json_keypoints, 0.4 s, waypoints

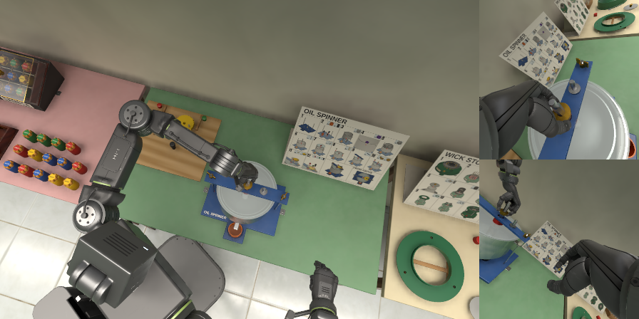R 423 -331 1148, 29 17 -94, 81 47 34, 15, tips 12 20 104, 13 59 106, 5 37 62, -8 34 55, -18 33 50. L 487 5 1050, -25 -20 -95, -96 18 21, 15, tips 13 -20 104, 13 -57 105, 5 -38 53, -9 -36 47, -18 -35 43. Base. Camera 241 -163 2055, 27 24 -93, 72 -69 3
{"right": {"points": [387.6, -351.9, 1261.1, 408.5, -339.4, 1142.3, 436.9, -323.0, 1154.2], "thumb": [12.1, 20.0, 104.4], "index": [12.7, 58.6, 105.5], "middle": [5.3, 36.5, 62.2], "ring": [-8.2, 34.2, 55.0], "little": [-18.3, 33.3, 49.9]}, "left": {"points": [516.7, 29.0, 1163.6, 469.9, 7.8, 1053.7, 503.2, 1.4, 1046.3], "thumb": [13.0, -20.3, 103.9], "index": [12.8, -57.3, 104.9], "middle": [5.4, -37.9, 52.7], "ring": [-8.5, -35.8, 47.2], "little": [-18.2, -35.1, 43.1]}, "base": [0.0, 0.0, 0.000]}

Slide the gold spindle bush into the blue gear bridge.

{"right": {"points": [387.7, -352.0, 1261.0, 408.6, -339.6, 1142.2, 437.0, -323.2, 1154.1], "thumb": [12.2, 20.1, 104.5], "index": [13.4, 58.7, 105.5], "middle": [5.2, 36.6, 61.7], "ring": [-8.2, 34.2, 55.1], "little": [-18.0, 33.3, 49.3]}, "left": {"points": [516.8, 29.2, 1150.5, 477.0, 6.5, 1039.1, 496.4, 2.8, 1034.8], "thumb": [14.1, -34.8, 100.0], "index": [14.2, -45.9, 102.2], "middle": [5.4, -37.9, 52.6], "ring": [-8.8, -35.3, 46.8], "little": [-17.8, -34.6, 43.0]}, "base": [0.1, 0.0, 0.000]}
